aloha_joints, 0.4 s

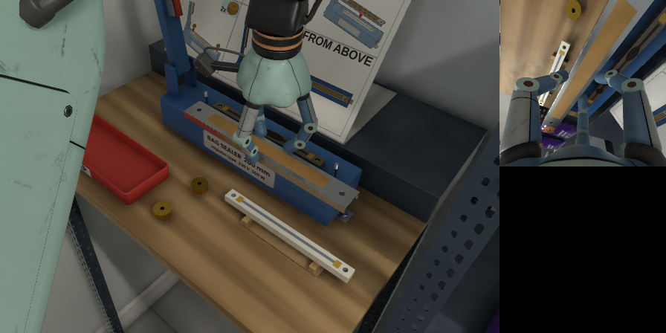R joints 5 24 90 1 57 18, 512 -51 108, 0 0 -100, 91 -41 1, 45, tips 0 -33 147, 25 15 146, -25 15 146. Torso joints 239. Base. Camera 48 -141 517, 70 17 -70, 28 -96 4
[0.096, 0.414, 1.567, 0.013, 0.993, 0.318, 0.31, 0.000, -0.033, 0.147, 0.025, 0.015, 0.146, -0.025, 0.015, 0.146, 0.239, 0.000, 0.000, 0.000]

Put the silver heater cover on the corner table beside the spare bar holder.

[0.143, 0.290, 1.864, 0.024, 0.826, 0.262, 0.21, 0.000, -0.026, 0.145, 0.024, 0.010, 0.145, -0.024, 0.010, 0.145, 0.239, 0.000, 0.000, 0.000]
